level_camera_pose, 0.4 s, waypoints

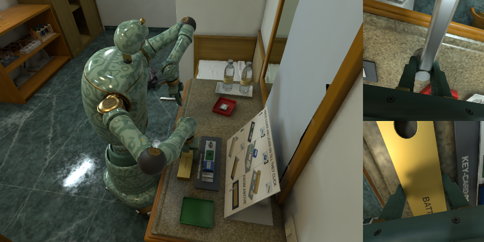R -2 906 694, 0 100 -1, 99 0 -16, 58. L -39 802 1001, 23 97 -4, 16 0 99, 22. Base. Camera 930, -2 69 72, 100 3 0
R499727424500600499599500484058 L490701500523597496516500599022 B500500500

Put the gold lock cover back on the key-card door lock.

R499722424500600499599500484048 L490701500523597496516500599000
